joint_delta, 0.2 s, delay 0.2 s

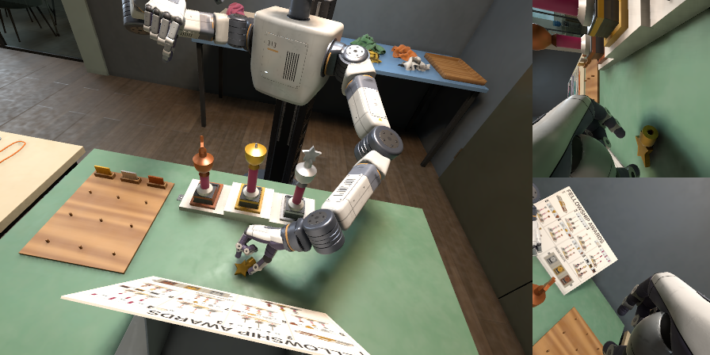R joints 96 47 -58 117 69 -81 28, 538 -129 1171, 40 -2 -92, 75 58 31, 22, tips 15 21 124, 15 73 126, 6 43 74, -10 40 66, -21 39 59. L joints 68 35 -69 48 121 -64 -128, 720 222 820, 58 -23 -78, 37 93 0, 22, tips 15 -21 125, 15 -73 126, 7 -44 74, -10 -40 66, -21 -39 60. Torso joints 619. Base. Camera 1009 351 1417, -67 -26 -69, -46 88 12

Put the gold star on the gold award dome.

R500500500500500500500501t500499500i500500500m500500500r500500500l500500500 L480486505476493505478492t500493499i500507499m499500500r500500499l500500499 B500500500
